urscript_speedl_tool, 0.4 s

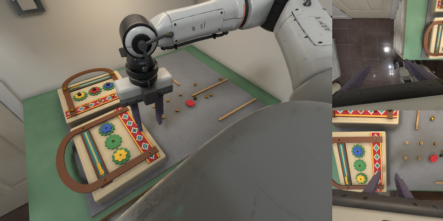R -51 386 294, 0 100 -1, 90 0 43, 51. L -430 242 -44, 0 100 0, 75 0 66, 128. Base. Head -41 48. Camera 489, 0 75 67, 100 0 0

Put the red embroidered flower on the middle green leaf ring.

speedl(in_tool([0.091, 0.203, 0.034, 0.01, 0.02, 1.03]), a=5) # right
rq_move(153) # right
speedl(in_tool([0.000, 0.000, 0.000, 0.00, 0.00, 0.00]), a=5) # left
rq_move(0) # left
set_base([0.000, 0.000, 0.000])
set_head([0.00, 0.00])
